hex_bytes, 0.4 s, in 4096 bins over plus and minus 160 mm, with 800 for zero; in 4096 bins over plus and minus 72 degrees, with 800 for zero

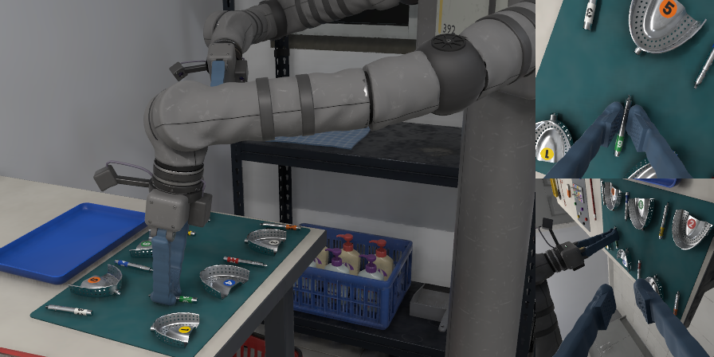R -99 323 1109, -6 50 -86, 3 87 50, 22. L -154 467 800, -18 98 3, 20 0 98, 6. Camera 1323, -1 36 93, 100 3 0

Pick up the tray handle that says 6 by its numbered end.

8018017FE800800800D2C89B9218288B47E83F7F28
